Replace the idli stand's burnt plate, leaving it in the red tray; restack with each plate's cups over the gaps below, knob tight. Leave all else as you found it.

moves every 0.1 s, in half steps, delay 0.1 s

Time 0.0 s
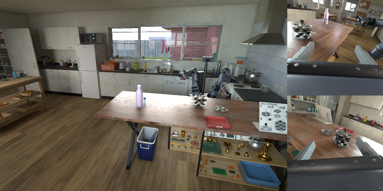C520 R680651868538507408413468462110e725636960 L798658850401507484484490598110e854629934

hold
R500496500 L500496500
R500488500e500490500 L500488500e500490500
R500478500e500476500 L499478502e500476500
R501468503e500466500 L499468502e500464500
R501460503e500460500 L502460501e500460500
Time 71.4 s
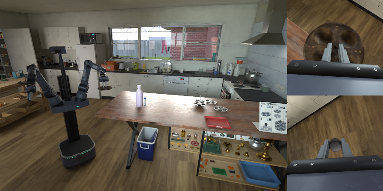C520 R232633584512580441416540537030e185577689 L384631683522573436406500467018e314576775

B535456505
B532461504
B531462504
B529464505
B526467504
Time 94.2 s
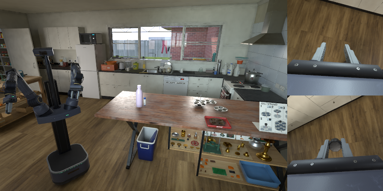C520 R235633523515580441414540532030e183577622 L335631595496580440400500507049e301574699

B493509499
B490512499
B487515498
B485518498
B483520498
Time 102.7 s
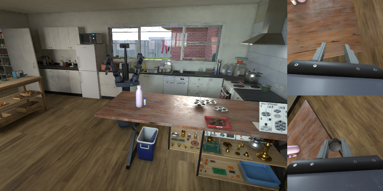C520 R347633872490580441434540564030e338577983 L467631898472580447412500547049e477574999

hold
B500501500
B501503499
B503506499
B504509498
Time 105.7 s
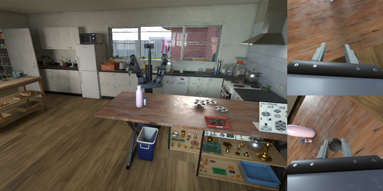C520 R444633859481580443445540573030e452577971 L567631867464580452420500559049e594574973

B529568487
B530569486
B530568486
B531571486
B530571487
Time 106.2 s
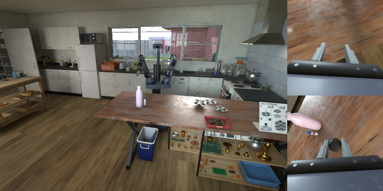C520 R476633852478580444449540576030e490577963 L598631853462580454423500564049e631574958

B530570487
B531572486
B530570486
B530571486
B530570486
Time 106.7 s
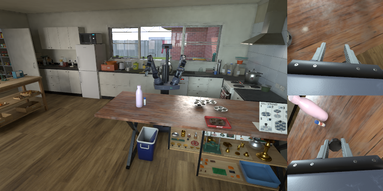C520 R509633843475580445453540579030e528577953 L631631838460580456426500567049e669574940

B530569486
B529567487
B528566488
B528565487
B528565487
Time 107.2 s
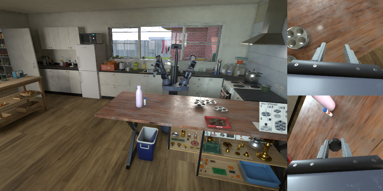C520 R540633832473580446456539581030e565577941 L662632821457580458430500571049e705574921

B527563488
B526561488
B526559488
B525558489
B523555490
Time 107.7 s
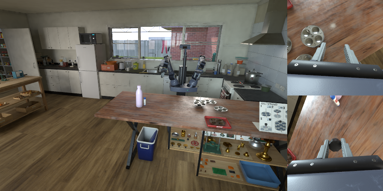C520 R568633821470580448460540583030e598577929 L689631804455580460433500574049e737574902

B523553490
B523552489
B522551490
B520547491
B519545491
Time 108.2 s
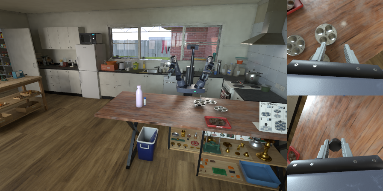C520 R591633810468580449464539584030e625577917 L712632789454580462436500577049e763574885

B517542492
B516540492
B516537493
B515533493
B513530494
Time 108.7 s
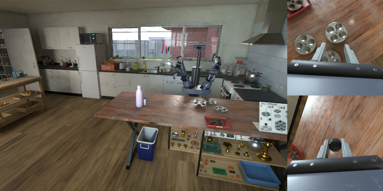C520 R609633802466580450466540585030e646577907 L729631777453580463438500579049e783574871

B511528495
B510526495
B509521496
B508518496
B507516497
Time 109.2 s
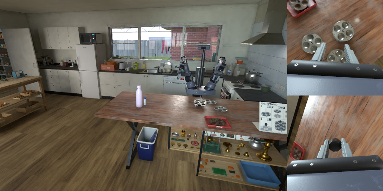C520 R620633796465580451468539586030e660577901 L740631768452580464440500580049e796574862

B506513498
B504509498
B502506499
hold
hold
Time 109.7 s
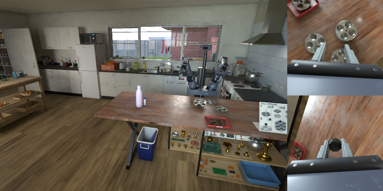C520 R625633793465580451469539586030e665577898 L744631764452580465441500580049e801574858

hold
hold
hold
L506512494
L511530485499502502500
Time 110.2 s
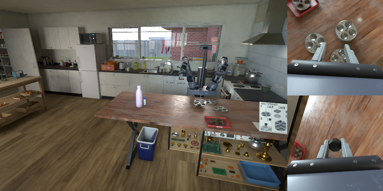C520 R625633793465580451469540586030e666577898 L744631764452580464441500580049e801574858

L518556469499504502500
L526576455498506503500
L531592447498508503500
L533598443498508503500
L533600443495508504500
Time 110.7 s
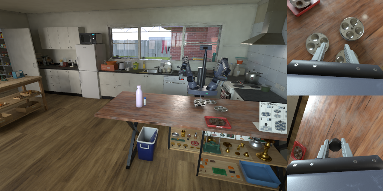C520 R625633793465580451469540586030e665577898 L749648755449579466444499583049e798577847

L532598445495506504500
L533602443498506503500
L533602440498508503500
L532598442495508504500
L530598446495506504500
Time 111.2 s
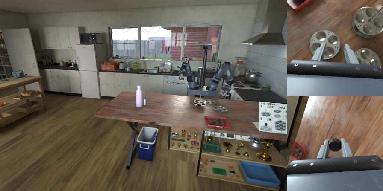C520 R625633793465580451469540586030e666577898 L757676738444576469450499587049e798590823

L517592459498504503500
L506586471
L496564484
L494540494498500499500
L495520501
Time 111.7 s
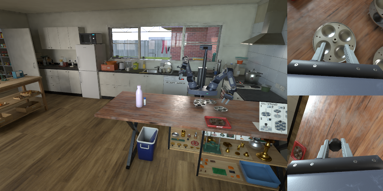C520 R625633793465580451469539586030e666577898 L761700727441575469453499589049e800608807

L499504502
hold
hold
L496506500
L489514496500500500488
L480526491
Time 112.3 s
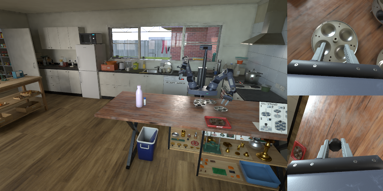C520 R625633793465580451469540586030e666577898 L760703727441575469453500589049e800610806

L475532488
L474534489
L476528490
L479522492
L485516494
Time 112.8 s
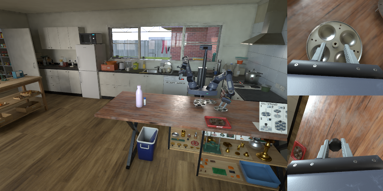C520 R625633793465580451469540586030e666577898 L754712724441575469454500589049e796617801

hold
L500500500
L502498501500500500464
hold
hold
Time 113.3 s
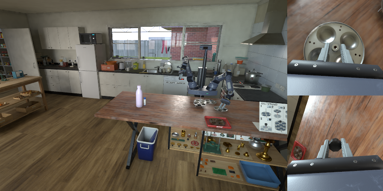C520 R625633793465580451469540586030e666577898 L752714723441575469454500589023e795619800

hold
L501496503
L501486503
L501472503
L502452501
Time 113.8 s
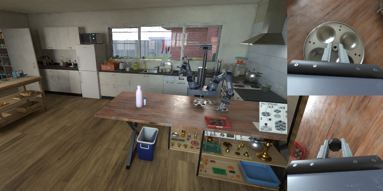C520 R625633793465580451469539586030e666577898 L752712723441575469454500589017e795618800

L502440501
L501446503
L501462503
L502480501
hold
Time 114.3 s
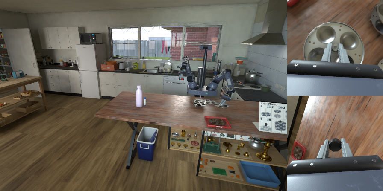C520 R625633793465580451469540586030e666577898 L752700723441575469453500589017e794611804

hold
L501496503
L501494503
L497484505
L491470507
L485442510
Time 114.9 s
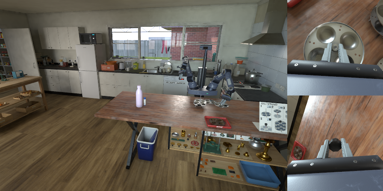C520 R625633793465580451469540586030e666577898 L751699723441575469454500589017e794610805

L477418515
L470400519
L466398522
L451408529
L434426538
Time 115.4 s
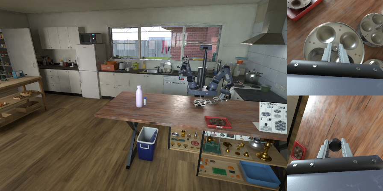C520 R625633793465580451469540586030e666577898 L744678727441575469454500589017e790598814

L416452548499498502500
L409478553500496500500
L402492556500496500500e446482536
L399496557
L401498558500496500500
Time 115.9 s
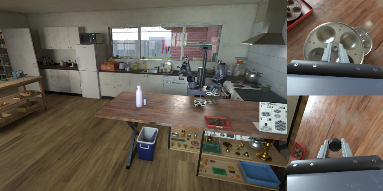C520 R625633793465580451469539586030e666577898 L722667739442575468451500587017e780590825

L408498555
L409498553499496502500
L423502545
L446512533500498500500
L473524519
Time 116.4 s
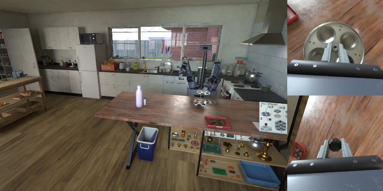C520 R625633793465580451469540586030e666577898 L697667753443575466449500586017e766589834

L493526508
L501522503
L501516503
L503512502
L503506502
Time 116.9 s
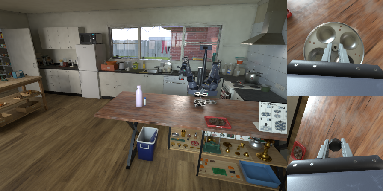C520 R625633793465580451469540586030e666577898 L692674756443575466448500586017e763591833

hold
hold
L502510504
L503526502
L503546502
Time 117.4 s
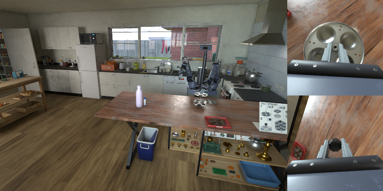C520 R625633793465580451469540586030e666577898 L692676756443575466448500586017e763591832

L503558502
L502556501
L503548502
L503536502
L503522502500500500525
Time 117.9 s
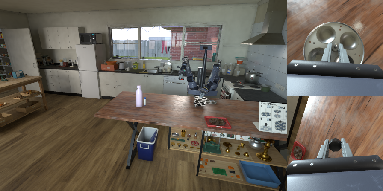C520 R625633793465580451469540586030e666577898 L692690756443575466448500586017e763597824

hold
L503502502
hold
hold
hold
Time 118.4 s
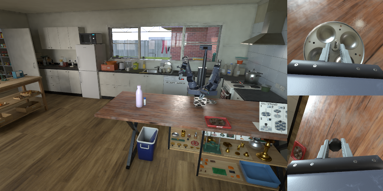C520 R625633793465580451469540586030e666577898 L693694756443575466448500586033e764599822

L503494502
L510486506
L521472515
L542452527
L561438538500500500506
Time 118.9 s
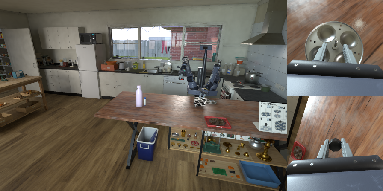C520 R625633793465580451469540586030e666577898 L694691757443575466448500586042e765596824

L583454549
L596484559502502497500
L603506561503504495500
L605520562503504495500
L607526563503504495500
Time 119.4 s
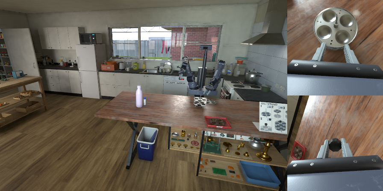C520 R625633793465580451469540586030e666577898 L716682770444576467449500586048e785584834

L604526564503504495500
L604528564503504495500
L599532561505504496500
L578548546505504496500
L548560528
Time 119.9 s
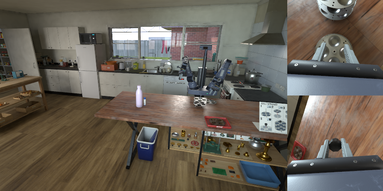C520 R625633793465580451469540586030e666577898 L745690786447579471452500588048e809582839

L520556514
L502540504
L496520502
L499506502
hold
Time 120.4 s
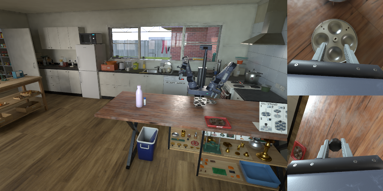C520 R625633793465580451469540586030e666577898 L750702789447580472453500588048e821592829

hold
L497508498
L490516497500500500488
L483528493
L477536489
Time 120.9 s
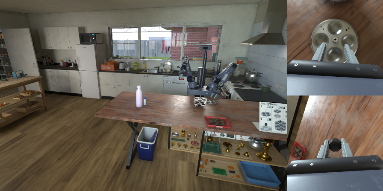C520 R625633793465580451469540586030e666577898 L749704789447580472453500588048e823594826

L477536489
L480530491
L483524493
L487518495
L495510497
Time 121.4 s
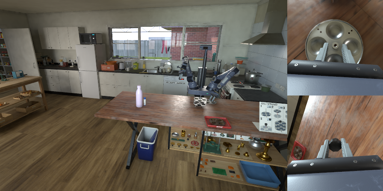C520 R625633793465580451469540586030e666577898 L743713786447580472453500588036e825608814

hold
L501498503
L501498503500500500464
hold
hold
hold
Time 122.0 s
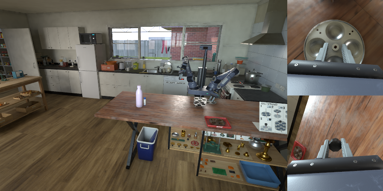C520 R625633793465580451469540586030e666577898 L742714785447580472453500588036e825609813

hold
hold
L499496502
L499486502
L501472503
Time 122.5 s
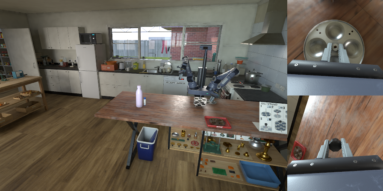C520 R625633793465580451469540586030e666577898 L742714785447580472453500588018e825609813

L502454504
L501440503
L499448502
L500462500
L502480501
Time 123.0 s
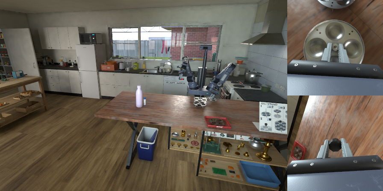C520 R625633793465580451469540586030e666577898 L742703785447580472453500588018e814593824

L502492501
hold
hold
L500484500
L498464499
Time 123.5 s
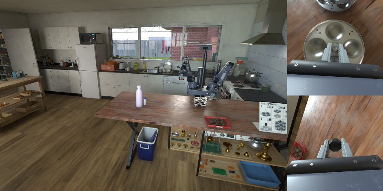C520 R625633793465580451469540586030e666577898 L742700785447580472453500588018e810589827

L496434500e452450567
L494412499e459450585
L489396496
L479388488
L453404473498504499500
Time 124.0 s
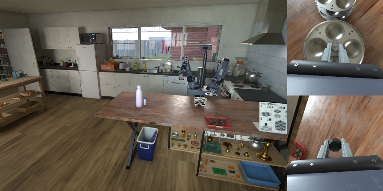C520 R625633793465580451469539586030e666577898 L741682784447580472453500588018e800578846

L426434456500508500500
L405466444500512500500
L400488441499512502500
L396496441499512502500
L397498442499512502500
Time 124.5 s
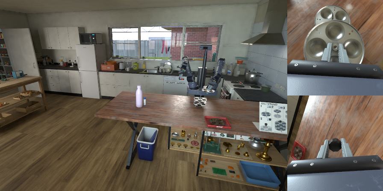C520 R625633793465580451469540586030e665577897 L720667772446581477460500592018e785579844

L403498443499510502500
L410500445499510502500
L431510459498508503500
L459520476498506503500
L483524490
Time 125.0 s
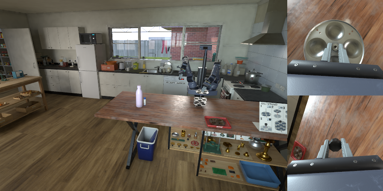C520 R625633793465580451469540586030e666577898 L695668758444581482470500595018e766591831

L497522498
L502520501
L503516502
L503508502
L503502502
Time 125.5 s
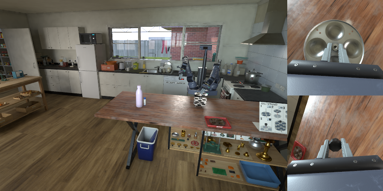C520 R625633793465580451469540586030e666577898 L693674756443580482471500596018e764594827

hold
hold
L503508502
L503522502
L502534501
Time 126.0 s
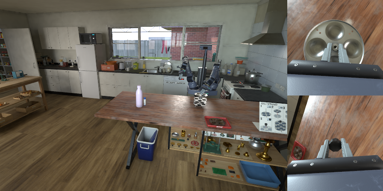C520 R625633793465580451469540586030e666577898 L693677756443580482471500596018e764595827

R504498500 L503538502
R516504496503494499500 L503530502
R533512487507488500500 L503520502500500500525
R557524473514478499500 L501508503
R580534459522468499500 L503500502
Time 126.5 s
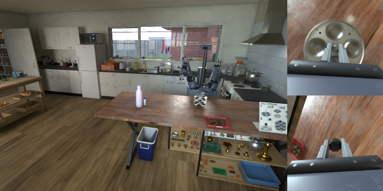C520 R629635791468582452464536586030e665578896 L693685756443580483471500596018e763598823

R594542451527462497500 L511488504
R598544448527460497500 L523472509
R601544450527460497500 L540446514
R603546451527460497500 L562428518500498500528
R601544450525458496500 L587430514500490500500
